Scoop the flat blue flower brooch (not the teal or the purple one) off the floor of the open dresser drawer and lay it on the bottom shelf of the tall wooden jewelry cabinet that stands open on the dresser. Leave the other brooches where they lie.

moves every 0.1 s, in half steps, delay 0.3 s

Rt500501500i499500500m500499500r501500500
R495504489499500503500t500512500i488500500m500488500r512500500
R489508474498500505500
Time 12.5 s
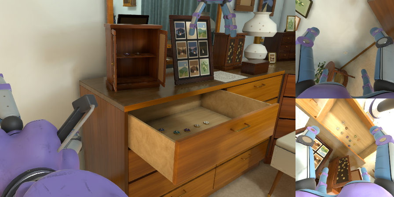C519 R567513504500600500418500442195t500390679i609500679m500609679r391500679 L446551329436518574576508564196t500610679i610500679m500390679r390500679

R480514454496500511500t500510499i489500499m500489499r511500499
R468520438495500513500t500506499i490500499m500490499r510500499
R461530421495500518500t500505500i489500500m500489500r511500500
R456536410494500520500t500506500i488500500m500488500r512500500
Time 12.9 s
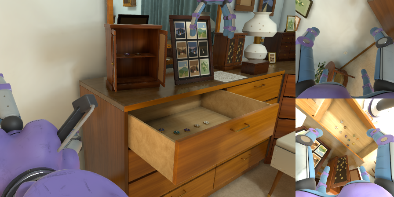C519 R564515499496600498419496442175t500402679i597500679m500597679r403500679 L446551329436518574576508564196t500610679i610500679m500390679r390500679

R456544406492500521500t500507500i487500500m500487500r513500500
R459554409490500522500t500508500i488500500m500488500r512500500
R465558426491498524500t500508500i488500500m500488500r512500500
R470558448495498522500t500509500i488500500m500488500r512500500
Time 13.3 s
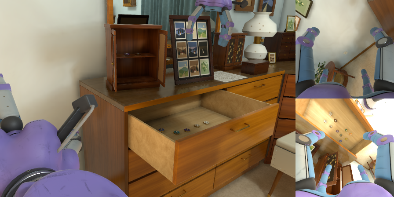C519 R556522481483598494420483443153t500410679i583500679m500583679r417500679 L446551329436518574576508564196t500610679i610500679m500390679r390500679

R476556460495498522500t500509500i488500500m500488500r512500500
R476560480496496521500t500510500i488500500m500488500r512500500
R478562505499494522500t500510500i488500500m500488500r512500500
R481564526502492523500t500512500i488500500m500488500r512500500
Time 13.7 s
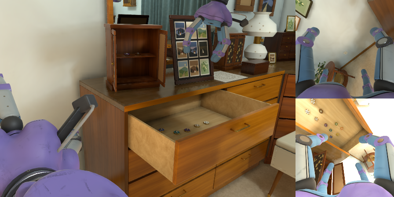C519 R550534468469594489424468443127t500421679i568500679m500568679r432500679 L446551329436518574576508564196t500610679i610500679m500390679r390500679

R484564538503492523500t500512500i488500500m500488500r512500500
R487562541503492523500t500512500i488500500m500488500r512500500
R489564540503490523500t500512500i488500500m500488500r512500500
R493570534505488526500t500512500i488500500m500488500r512500500
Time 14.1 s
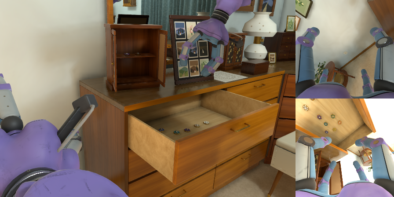C519 R545547471455589487433458439099t500435679i554500679m500554679r446500679 L446551329436518574576508564196t500610679i610500679m500390679r390500679

R500576524508486532500t500512500i495500500m500495500r505500500
R509572516510486533500t500512500i495500500m500495500r505500500
R515564509512486532500t500512500i497500500m500496500r504500500
R518554507516490532500t500505498i489500497m500489497r511500497
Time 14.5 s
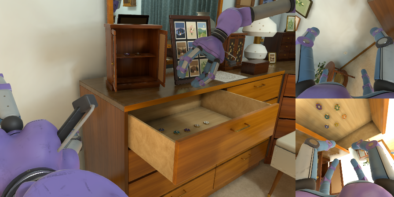C519 R543561477441579484448448432071t500451679i541500679m500541679r459500679 L446551329436518575576508564196t500610679i610500679m500390679r390500679

R518548505519494533500t500503500i498500500m500498500r502500500
R517540503522496530500t500506498i490500497m500491497r509500497
R517534503525500526500t500501501i503500501m500504501r496500501
R515530504525502522500t500500501
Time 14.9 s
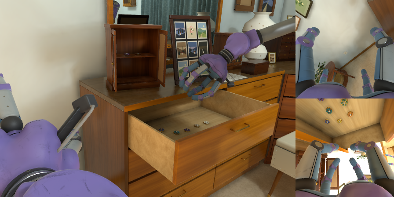C519 R545572478425564486467445423054t500460678i534500678m500534678r466500678 L446551329436518575576508564196t500610679i610500679m500390679r390500679

R513526505526504519500
R510520507524506515500i503500501
R507516506523508512500
R504514505522508510500
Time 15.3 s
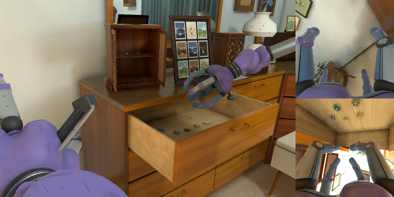C519 R548578480414552497476454414055t500462679i536500678m500537678r463500678 L446551329436518575576508564196t500610679i610500679m500390679r390500679

R504512505521508508500
R502512504521508504500
R500510504521508502500
R498512505521508502500
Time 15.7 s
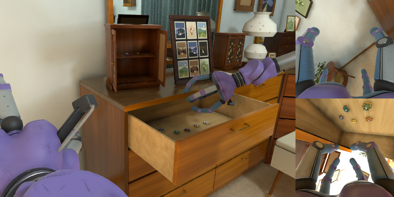C519 R549581481411544509474466409056t500462679i537500679m500538678r462500678 L446551329436518574576508564196t500610679i610500679m500390679r390500679

R496518506524510500500
R492522508529514496500
R489522505529514491500
R486524504524512485500
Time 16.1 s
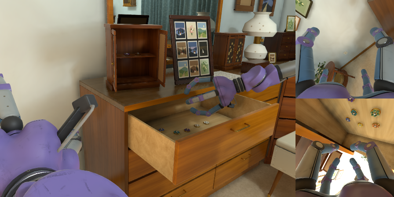C519 R548584483411540521469481407056t500462679i537500679m500538678r462500678 L446551329436518574576508564196t500610679i610500679m500390679r390500679

R484528503524512480500
R474536501530512474500
R468542497530512469500
R464538494523508468500
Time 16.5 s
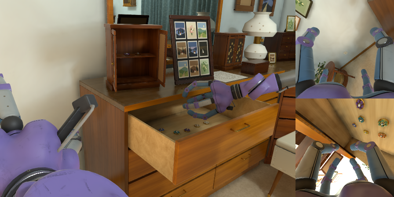C519 R546588485415540536461499408056t500462679i537500679m500538678r462500678 L446551329436518574576508564196t500610679i610500679m500390679r390500679

R465534496518506466500
R463534497515502465500
R465532496512502464500
R470532496512502462500
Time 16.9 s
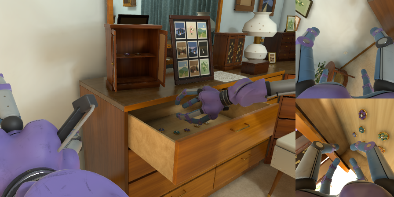C519 R539596484428549549458525413056t500462679i538500679m500538678r462500678 L446551329436518574576508564196t500610679i610500679m500390679r390500679

R474526496510500463500
R480522500507500466500
R486516502505502472500
R490512502504504479500
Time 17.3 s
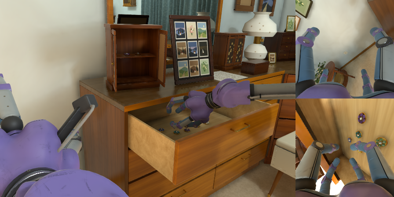C519 R533603484443561555467544416056t500462679i538500679m500538678r462500678 L446551329435518574576508564196t500610679i610500679m500390679r390500679

R495506502502502486500
hold
hold
R493508510
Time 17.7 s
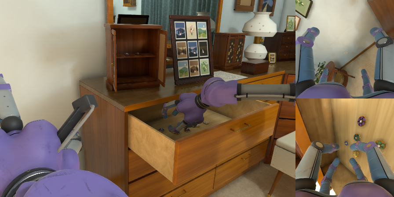C519 R531606484454568558473551418056t500462679i538500679m500538678r462500678 L446551329436518574576508564196t500610679i610500679m500390679r390500679

R486514522
R477520532500498500500
R473526534499496498500
R471528537500496500500
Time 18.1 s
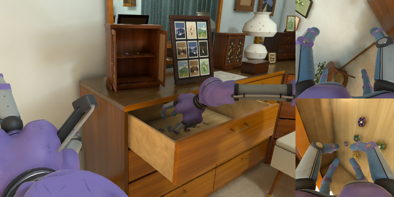C519 R530608486455568558474552418056t500462679i538500679m500538678r462500678 L446551329436518574576508564196t500610679i610500679m500390679r390500679

R471528539
R476526535500498500500
R479522527
R484518518
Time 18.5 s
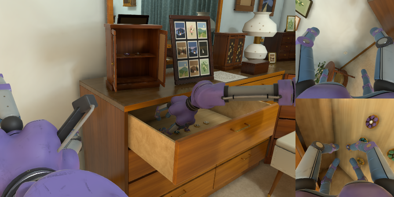C519 R524614494454568557476552418056t500462679i538500679m500538678r462500678 L446551329436518574576508564196t500610679i610500679m500390679r390500679

R488514512
R494508507
hold
hold
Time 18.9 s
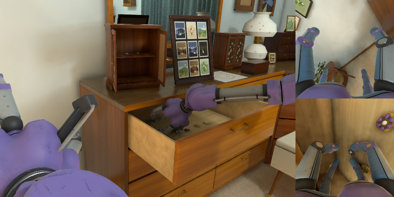C519 R520618498453568556476552418056t500462679i537500679m500537678r462500678 L446551329436518574576508564196t500610679i610500679m500390679r390500679

R500500500m501501501
R498500501t500505500i496501501m501497501r504500501
R498502501m500496501
R497506499t500505500i495500500m500495500r505500500
R499506498t500505500i494500500m500494500r506500500
R500504500t500505500i494500500m500495500r506500500
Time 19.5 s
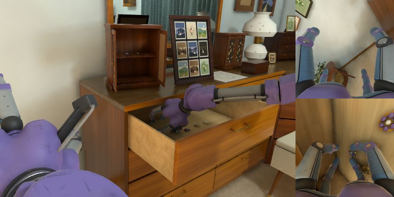C519 R519618499453568556476551418050t500466679i535500679m500535679r464500679 L446551329436518574576508564196t500610679i610500679m500390679r390500679

R500504500t500505500i495501500m501495500r506500500
R500504500t500505500i494501500m501495500r506500500
R500504500t500505500i494501500m501499500r506500500
Rt500505500i499502500r506500500
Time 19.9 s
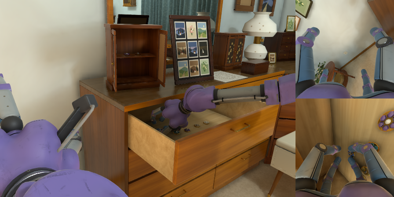C519 R519619499453568556476551418038t500472679i528499679m499529679r471500679 L446551329436518574576508564196t500610679i610500679m500390679r390500679

R501504502t500505500r506500499
Rt500505500i501502499r506500499
R500506500t500505500r506500500
Rt500505500r505500500
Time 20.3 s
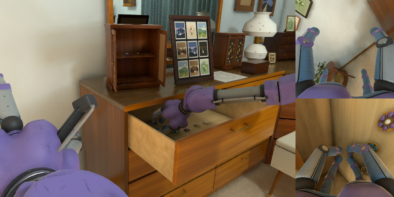C519 R519619499453568556476551418031t500478679i526498680m497528679r478500679 L446551329436518574576508564196t500610679i610500679m500390679r390500679

Rt500505500r505500500
Rt500506499r506500499
Rt500506499r506500499
Rt500505500r505500500
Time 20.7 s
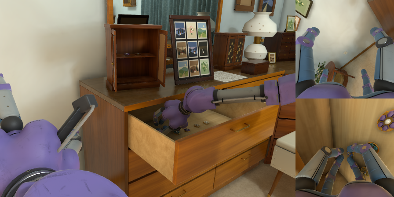C519 R519619498453568556476551418024t500484679i526497679m497527678r484500679 L446551329436518574576508564196t500610679i610500679m500390679r390500679

Rt500504500r505500500
Rt500505500r506499500
Rt500502499i498503500m503498500r504499498
Rt500503497i495503498m503496498r506499496
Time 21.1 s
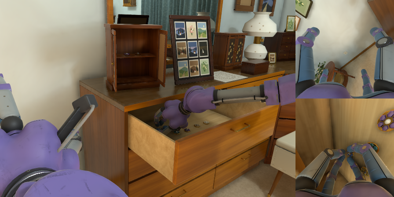C519 R519619498453568556476551418018t500489679i526497679m497527678r488501680 L446551329436518574576508564196t500610679i610500679m500390679r390500679

Rt500503497
hold
hold
Rt500502499r504498497
hold
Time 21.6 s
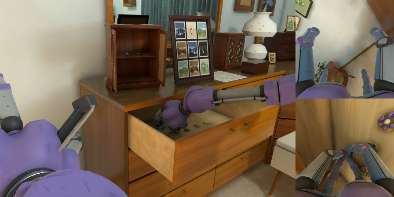C519 R519620498453568556476551418016t500491678i525496678m496527678r490502679 L446551329436518574576508564196t500610679i610500679m500390679r390500679

hold
R500498500
R500492500t500501499r504499498
R505486496
R511484486
R520482476
R529476463m503496499
